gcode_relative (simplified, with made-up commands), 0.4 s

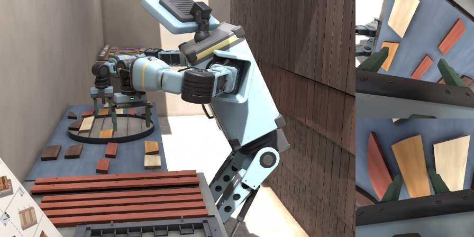R 576 -346 21, 0 0 -100, -100 1 0, 59. L 417 333 133, 0 0 -100, 97 26 0, 110. Base. Camera 378 1873 583, -8 -96 -27, -100 9 -2

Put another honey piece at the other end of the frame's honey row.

T1 G91 G1 X0.0 Y-0.1 Z-0.3 A0.0 B0.0 C0.0 S42.6
